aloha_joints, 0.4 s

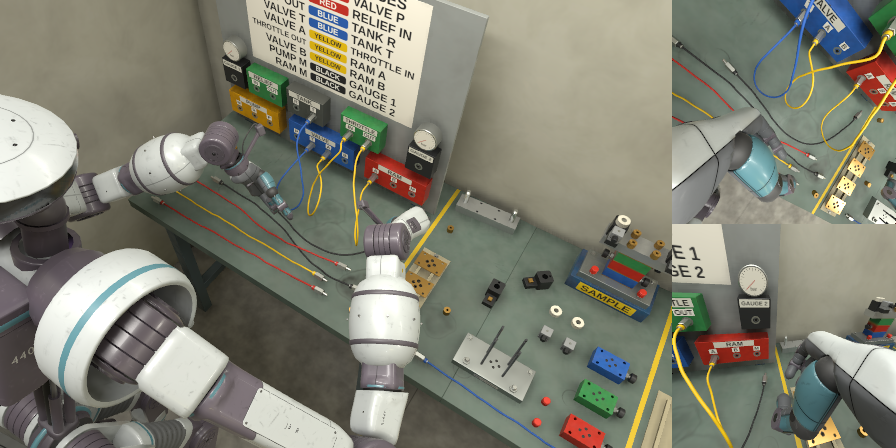R joints 31 53 -11 118 35 -66 68, 693 -353 966, 26 38 -89, 88 -46 6, 15, tips 24 33 133, 26 83 135, 8 54 93. L joints 53 27 -42 119 58 -89 128, 574 -86 967, -15 -90 -40, -39 -32 86, 16, tips 22 -32 153, 23 -83 155, 9 -54 93. Torso joints 501. Base. Camera -68 -651 2067, 50 32 -80, 56 -83 2
[0.924, 0.465, -0.731, 2.069, 1.015, -1.545, 2.243, 0.13, 0.022, -0.032, 0.153, 0.023, -0.083, 0.155, 0.009, -0.054, 0.093, 0.549, 0.928, -0.200, 2.062, 0.618, -1.151, 1.188, 0.13, 0.024, 0.033, 0.133, 0.026, 0.083, 0.135, 0.008, 0.054, 0.093, 0.501, 0.000, 0.000, 0.000]

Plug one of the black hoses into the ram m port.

[0.924, 0.466, -0.731, 2.069, 1.015, -1.545, 2.242, 0.13, 0.022, -0.032, 0.153, 0.023, -0.083, 0.155, 0.009, -0.055, 0.092, 0.612, 0.978, -0.305, 2.075, 0.561, -1.121, 0.987, 0.13, 0.024, 0.033, 0.134, 0.026, 0.084, 0.135, 0.008, 0.054, 0.094, 0.501, 0.000, 0.000, 0.000]
